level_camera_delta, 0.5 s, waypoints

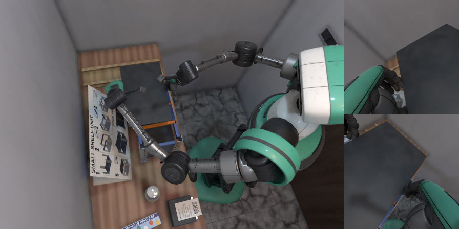R 93 910 496, 3 93 -37, -32 36 88, 86, tips 15 -4 124, 21 97 126, 4 97 125, -12 98 122, -28 98 105. L -125 930 492, 10 99 6, 34 2 -94, 38, tips 10 -22 124, 19 -75 126, 4 -74 125, -12 -74 122, -28 -76 109. Base. Camera 1228, 10 91 40, 99 -10 0

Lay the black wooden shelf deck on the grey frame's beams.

R497499503499497502502t500500500i507503499m500500500r500501500l500501500 L505501506500501499501t505501500i502502500m500500500r500500500l500500500 B501500500
